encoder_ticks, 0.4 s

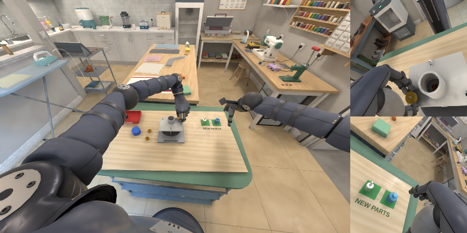R joints 91 24 -104 79 -117 51 -126, 671 -73 167, 0 0 -100, 97 24 0, 96, tips 15 -12 123, 21 106 124, 4 106 125, -13 107 122, -28 104 102. L joints 82 22 -96 41 124 -96 -118, 590 189 132, 0 0 -100, 71 71 0, 24, tips 15 -28 125, 24 -66 126, 6 -67 126, -10 -40 66, -21 -39 60. Torso joints 795. Base. Head 22 46. Camera 125 30 648, 65 26 -72, 38 -93 0
3080,2325,861,2943,720,2623,611,96,15,-12,123,21,106,124,4,106,125,-13,107,122,-28,104,102,2979,2302,960,2514,3463,959,708,24,15,-28,125,24,-66,126,6,-67,126,-10,-40,66,-21,-39,60,795,0,0,2048,2299,2569

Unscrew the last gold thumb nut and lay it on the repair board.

3080,2325,861,2943,720,2623,611,96,15,-12,123,21,106,124,4,106,125,-13,107,122,-28,104,102,2976,2312,966,2525,3466,976,736,2,17,-47,118,23,-57,123,5,-57,121,-10,-40,63,-20,-39,57,795,0,0,2048,2299,2569
